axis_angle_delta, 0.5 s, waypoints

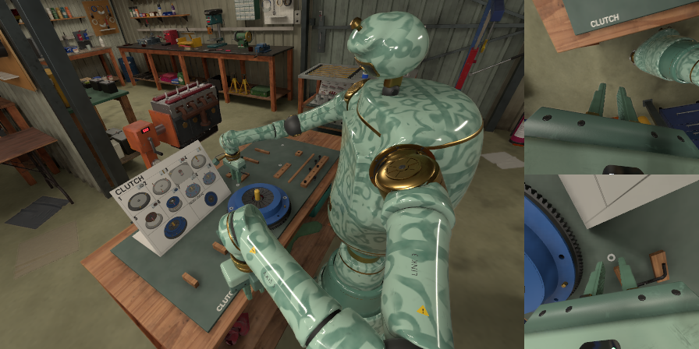R 553 -263 52, 0 0 -100, 81 -59 0, 25. L 347 349 208, 0 0 -100, -79 -62 0, 21. Base. Camera 249 629 750, 16 -79 -59, -99 -14 -7

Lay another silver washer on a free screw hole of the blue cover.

right position: 0.0 0.1 -2.8
left position: 0.0 0.0 0.0
base: 0.0 0.0 0.0
